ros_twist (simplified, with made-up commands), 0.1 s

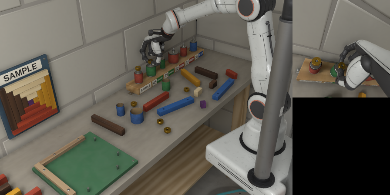R 690 74 97, 1 15 -99, 100 -9 0, 7, tips 23 46 154, 33 85 156, 9 64 89, -14 60 80, -31 59 72. Base. Camera -517 894 832, 71 -46 -54, -57 -82 -5

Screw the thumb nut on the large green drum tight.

twist: {linear: {x: 0.000, y: 0.000, z: 0.000}, angular: {x: 0.01, y: 0.04, z: -0.54}}
gripper: {position: 0.000}
thumb: {thumb_x: 0.000, thumb_y: 0.000, thumb_z: 0.000}
index: {index_x: 0.000, index_y: 0.000, index_z: 0.000}
middle: {middle_x: 0.000, middle_y: 0.000, middle_z: 0.000}
ring: {ring_x: 0.000, ring_y: 0.000, ring_z: 0.000}
little: {little_x: 0.000, little_y: 0.000, little_z: 0.000}
cmd_vel: {linear: {x: 0.000, y: 0.000}, angular: {z: 0.00}}
